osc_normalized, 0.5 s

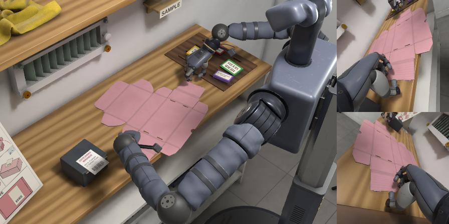R 477 -232 891, 5 10 -99, 41 90 12, 18, tips 16 24 106, 17 70 108, 6 43 74, -10 41 66, -21 39 60. L 472 235 892, 6 -10 -99, -43 90 -12, 18, tips 17 -24 106, 17 -70 107, 6 -43 74, -10 -40 66, -21 -39 60. Base. Camera -165 1223 2268, 33 -63 -70, -87 -50 5

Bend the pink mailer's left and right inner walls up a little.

[-0.003, 0.026, -0.204, 0.010, -0.009, -0.013, 0.62, 0.000, 0.000, 0.000, 0.000, 0.000, 0.000, 0.000, 0.000, 0.000, 0.000, 0.000, 0.000, 0.000, 0.000, 0.000, 0.020, -0.015, -0.212, -0.007, 0.007, -0.015, 0.62, 0.000, 0.000, 0.000, 0.000, 0.000, 0.000, 0.000, 0.000, 0.000, 0.000, 0.000, 0.000, 0.000, 0.000, 0.000, 0.000, 0.000, 0.000]
